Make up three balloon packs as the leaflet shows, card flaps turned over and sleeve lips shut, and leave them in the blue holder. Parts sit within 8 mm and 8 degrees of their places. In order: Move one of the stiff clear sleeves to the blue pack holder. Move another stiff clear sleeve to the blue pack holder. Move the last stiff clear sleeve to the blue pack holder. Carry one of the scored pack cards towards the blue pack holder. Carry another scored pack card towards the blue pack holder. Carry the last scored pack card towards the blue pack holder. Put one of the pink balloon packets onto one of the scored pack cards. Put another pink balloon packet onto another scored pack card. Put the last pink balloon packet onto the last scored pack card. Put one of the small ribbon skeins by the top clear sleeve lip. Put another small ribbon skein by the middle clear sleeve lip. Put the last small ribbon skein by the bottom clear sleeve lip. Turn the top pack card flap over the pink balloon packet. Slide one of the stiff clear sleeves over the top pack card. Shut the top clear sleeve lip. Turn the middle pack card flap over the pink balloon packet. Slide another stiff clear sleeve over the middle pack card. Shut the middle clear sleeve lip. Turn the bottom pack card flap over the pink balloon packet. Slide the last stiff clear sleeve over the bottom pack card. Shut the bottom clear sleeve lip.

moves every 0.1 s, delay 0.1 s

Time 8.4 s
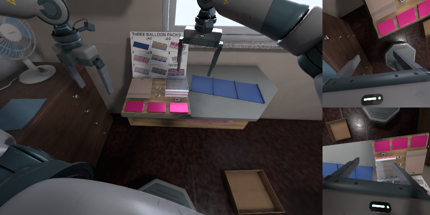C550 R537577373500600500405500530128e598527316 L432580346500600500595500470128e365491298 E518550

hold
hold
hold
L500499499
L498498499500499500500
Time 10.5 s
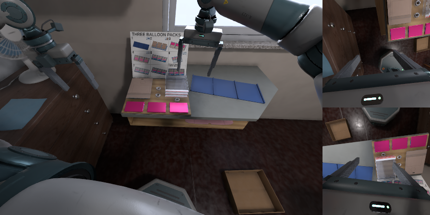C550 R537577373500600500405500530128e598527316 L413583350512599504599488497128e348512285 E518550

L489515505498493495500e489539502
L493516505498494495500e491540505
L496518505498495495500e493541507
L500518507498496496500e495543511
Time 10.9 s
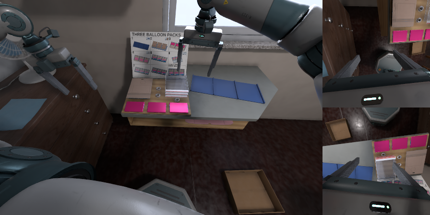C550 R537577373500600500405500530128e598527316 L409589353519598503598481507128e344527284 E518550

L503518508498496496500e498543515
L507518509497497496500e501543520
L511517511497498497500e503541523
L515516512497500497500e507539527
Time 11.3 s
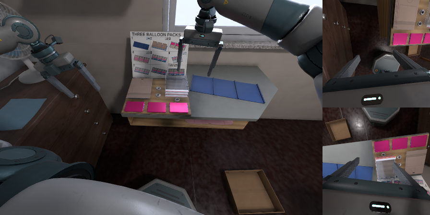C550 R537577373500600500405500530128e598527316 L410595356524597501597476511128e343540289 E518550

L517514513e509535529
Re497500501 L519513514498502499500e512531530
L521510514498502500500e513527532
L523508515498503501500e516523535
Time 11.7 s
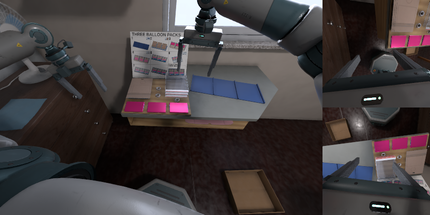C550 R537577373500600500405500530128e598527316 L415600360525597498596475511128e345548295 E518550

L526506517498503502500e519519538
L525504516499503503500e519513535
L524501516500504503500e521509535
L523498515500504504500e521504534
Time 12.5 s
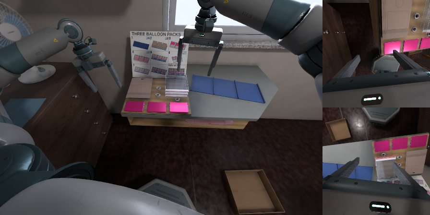C550 R537577372500600500405500530128e598526316 L431601372517598494599483503128e359554319 E518550

L517490513502503506500e520492525
L515489512502503506500e519489523
L513489511502502506500e520489522
L512488511502502506500e518489520
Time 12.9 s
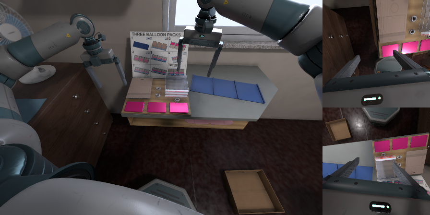C550 R537577372500600500405500530128e598527316 L436598377510599496599490499128e366551327 E518550

L511489509503502506500e516490518
L509490508503502505500e515490514
L508490507503501505500e513490512
L506491505502501504500e511491510
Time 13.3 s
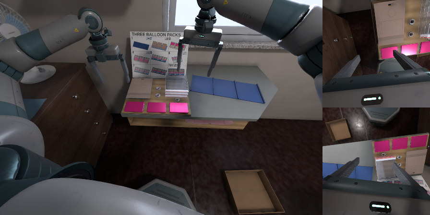C550 R537578372500600500405500530128e598527316 L439596380504600498600496497128e370548332 E518550

L505492504e509493508
L504494503501500502500e507494506
L503495502501500502500
hold
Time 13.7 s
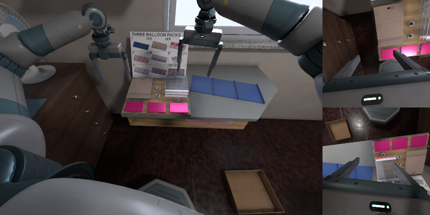C550 R537577372500600500405500530128e598527316 L440594381501600499600499496128e372546334 E518550

L501497499
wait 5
L501498498
hold
hold
L501498498
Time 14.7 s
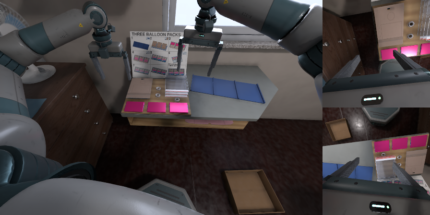C550 R537577372500600500405500530128e598527316 L441593381500600500600500496128e373545334 E518550

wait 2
R499502499502504502460 L503497507500500500460
R497505499505508503460 L505496517500500500460
R494509499507513505460 L507494528500500500460
R493512500509516506460 L508493534500500500460
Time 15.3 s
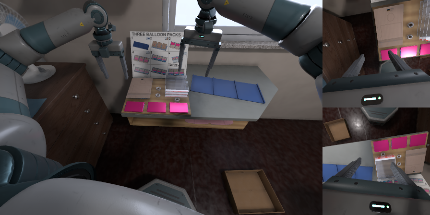C550 R536578373499600502406498534098e599527315 L441592383500600500600500496088e374545336 E518550

R491513500511519508460 L507493531501500500460
R490514500512520508483 L505494524501500500460
R491513499512520509500 L503496514501500500472
R491514499511520509500
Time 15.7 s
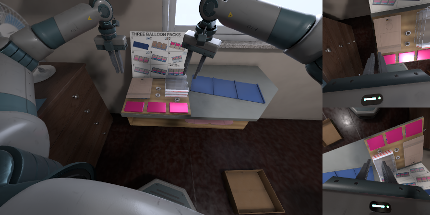C550 R533583373492598516417485553042e607532312 L443590395500600499600500496000e381544341 E518550

R491513500511520509500
R491514500511520509500
R491513500512520508500
R492513500512521508500
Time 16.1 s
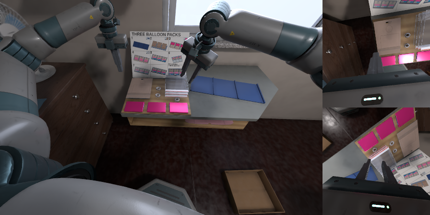C550 R530588373488594531434469568042e612537311 L444590396500600500600500496000e382544341 E518550

R492513500512521508500
R493514500511520509500
R493513500512520509500
R493512500512520509500
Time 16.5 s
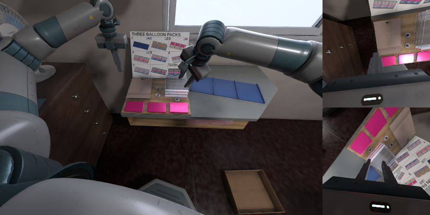C550 R527592374489589545452456576042e613540311 L444590396500600500600500496000e382544341 E518550

R493513500512521508500
R493512500512521508500
R493513500511520508500
R493513500511520508500
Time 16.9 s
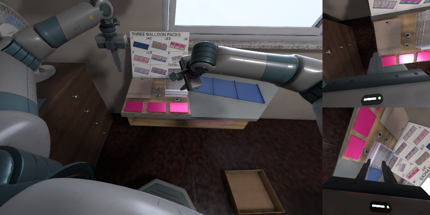C550 R525597374493581558475442578042e611547312 L444590396500600500600500496000e382544341 E518550

R495521506511518507500
R497528513510516506500
R498530517507511504500
R500527517
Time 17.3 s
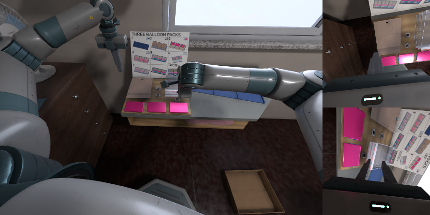C550 R523603376500573569497431573042e606556314 L444590396500600500600500496000e382544341 E518550

R500516511
hold
hold
hold
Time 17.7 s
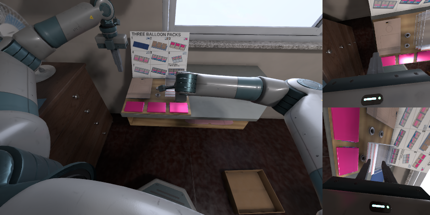C550 R523610381503571571502429571042e604562315 L444590396500600500600500496000e382544341 E518550

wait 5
R501498498
hold
R501498498
hold
hold
R501506504500501501500
R501512509
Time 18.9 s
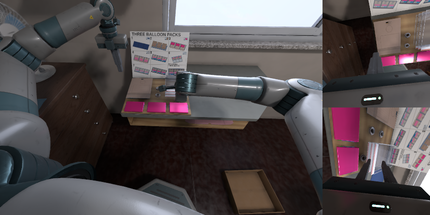C550 R523610381503571571502429571042e604562315 L444590396500600500600500496000e382544341 E518550

R501512513
R501505513
R501500509
hold
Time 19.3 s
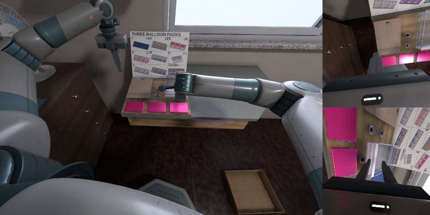C550 R523614385503571570503429571042e603564315 L444590396500600500600500496000e382544341 E518550

hold
hold
R501499499500500500460
R501499499500500500460
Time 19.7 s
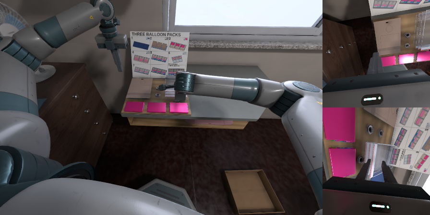C550 R523614386503571571503429571037e603564315 L444590396500600500600500496000e382544341 E518550

R501499499500500500479
hold
hold
hold
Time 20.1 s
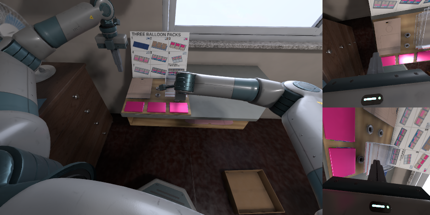C550 R523614386503571571503429571001e603564315 L444590396500600500600500496000e382544341 E518550

hold
R501483498
R501466498
R501447504
R500439512
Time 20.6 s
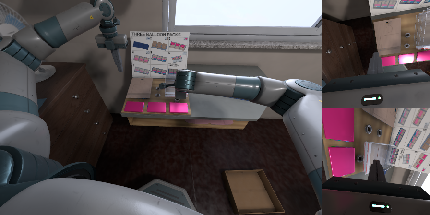C550 R523607386503571571503429571001e603559315 L444590396500600500600500496000e382544341 E518550

R501437525
R501439535
R502444543
R503448549
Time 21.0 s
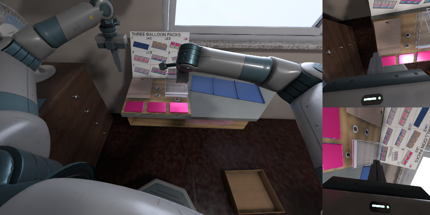C550 R523590393503571570503430571001e601549317 L444590396500600500600500496000e382544341 E518550

R504454554
R507460555
R523468545501503500500
R541477530501505500500
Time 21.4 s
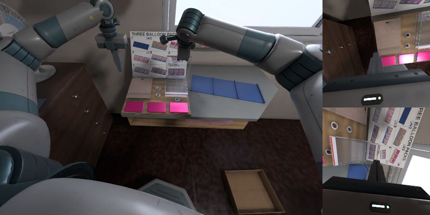C550 R525573413503572570503430572001e593538319 L444590396500600500600500496000e382544341 E518550

R557488508502508500500
R566497490502509500500
R569502478501509500500
R570505475501509500500
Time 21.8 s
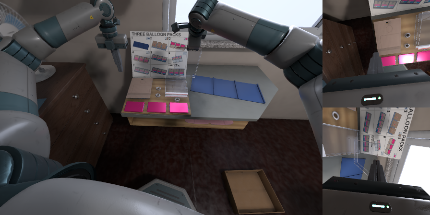C550 R540569417508571570509429570001e600537316 L444590396500600500600500496000e382544341 E518550

R570506476500509500500
R570507480500508500500
R571506488500506500500
R572506497500505500500
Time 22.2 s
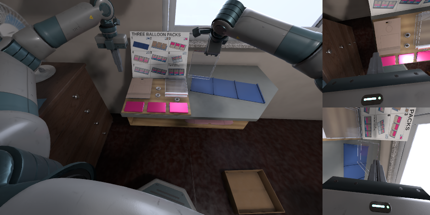C550 R563571409515570570516429569001e617539308 L444590396500600500600500496000e381544341 E518550

R571506506
R570507512
R569507515
R570506516500500500500
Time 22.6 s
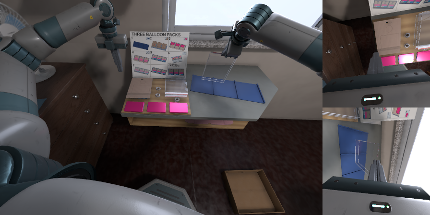C550 R587573411518570569518429568001e628542300 L443590396500600500600500496000e381544341 E518550

R570506516
R570505516
R569506516
R570506516
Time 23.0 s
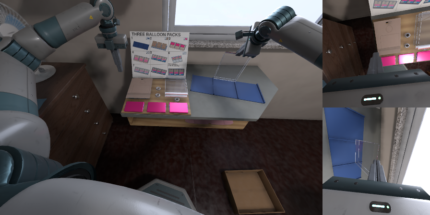C550 R612576417518571568518430568001e634544294 L443590396500600500600500496000e381544341 E518550

R569507516
R569507516
R568506516
R565507514
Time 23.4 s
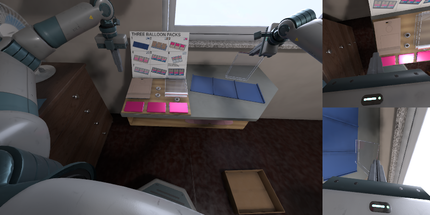C550 R633579422517571568519430569001e635546293 L443590396500600500600500496000e381544341 E518550

R549515505
R530523493
R508523473
R495518455
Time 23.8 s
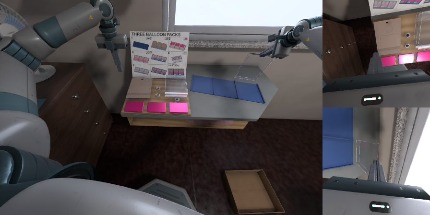C550 R651584425517571568519430569001e634548294 L443590396500600500600500496000e381544341 E518550

R486514440
R483515433
R483520432
R482524434
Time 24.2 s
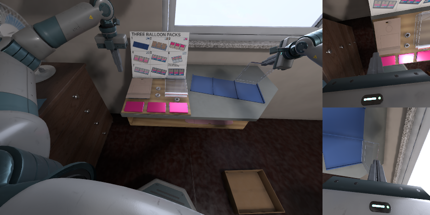C550 R648589409519570569518428567001e647553278 L443590396500600500600500496000e381544341 E518550

R483531438
R485539445
R491546469e508517478
R498549496
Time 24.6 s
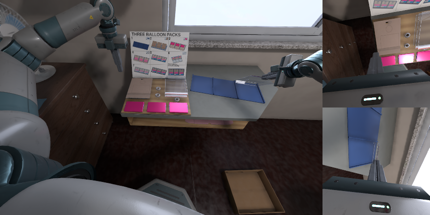C550 R643599388518570569518428567001e656558261 L443590396500600500600500496000e381544341 E518550

R505547522
R509542536
R509531537
R507522529
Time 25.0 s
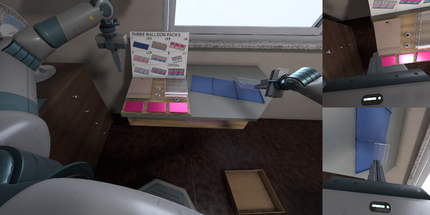C550 R643615391518571569519429568001e655564263 L443590396500600500600500496000e381544342 E518550

R504511517
hold
hold
hold
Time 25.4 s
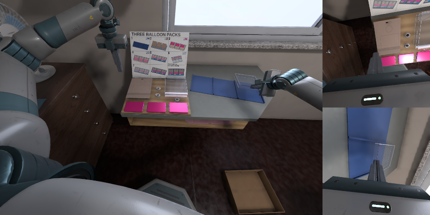C550 R645621399518571568519429568001e651567269 L443590396500600500600500496000e381544341 E518550

hold
hold
R499499500
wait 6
R499504499500499500500
R499509498
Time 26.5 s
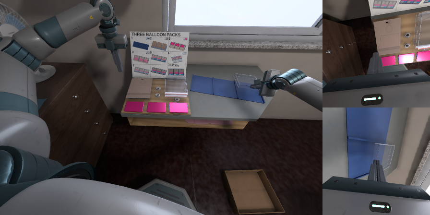C550 R645621399518571569518429568001e651567270 L443590396500600500600500496000e381544341 E518550

R500514498
R500513499
R500508499
R500503499500500500515
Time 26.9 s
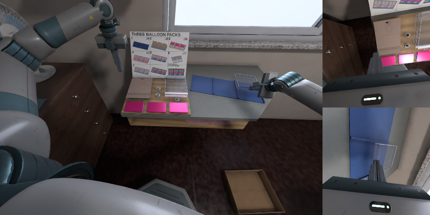C550 R645625399517571569518429568001e650569270 L443590396500600500600500496000e381544341 E518550

hold
R500500499
hold
hold
hold
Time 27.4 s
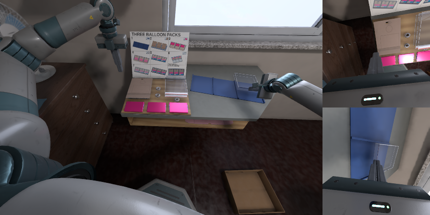C550 R645626399517571569518429568001e650569270 L443590396500600500600500496000e381544341 E518550

R499497498
R497490491
R493481482
R481475475500499500500
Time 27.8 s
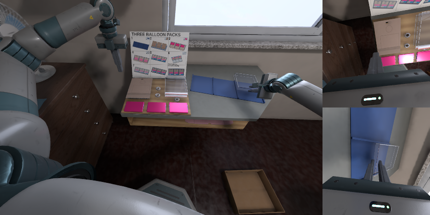C550 R645625398517571568518429569016e651568268 L443590396500600500600500496000e381544341 E518550

R467473472500498500526
R450478477500497500500
R439485483500497500500e497497507
R432491488500497500500e492500516
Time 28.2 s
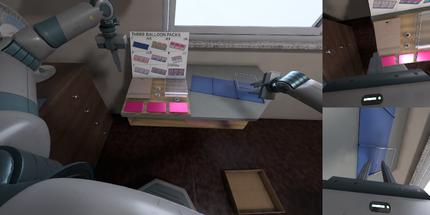C550 R636617391516571569517429569042e654566264 L443590396500600500600500496000e381544342 E518550

R429493490500497500500e489501521
R430494490499496500500 L500499499
R430493490499496500500
R430493490500496500500
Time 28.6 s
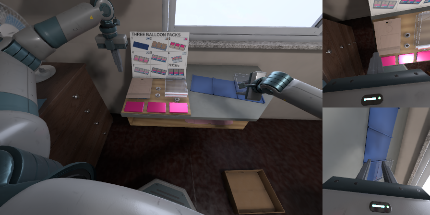C550 R610615387514571569513429569042e650567271 L443590396500600500600500496000e381544341 E518550

R430493490500496500500
R430494489500496500500
R430494489
R430494489500497500500e471502537
